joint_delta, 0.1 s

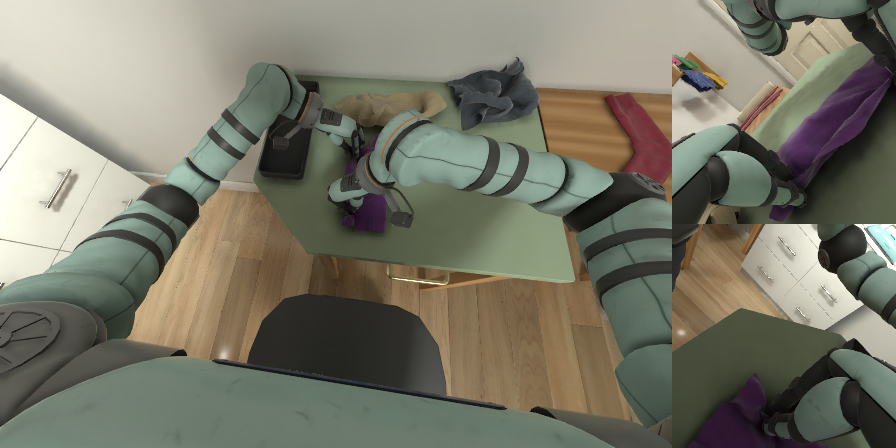R joints 73 37 -59 120 93 -87 28, 391 24 776, -1 -12 -99, 4 99 -12, 0, tips 11 32 105, 17 41 105, 3 40 106. L joints 55 33 -27 91 115 -84 -27, 531 28 777, -2 -34 -94, 4 94 -34, 0, tips 14 -35 106, 19 -45 106, 3 -40 105. Torso joints 128. Base. Camera 208 10 1202, 33 8 -94, 13 -99 -4

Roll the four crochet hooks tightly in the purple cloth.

R500500500500500500500516t502491499i501514501m500514500 L500500500500500500500515t499511498i499490499m500486500 B500500500
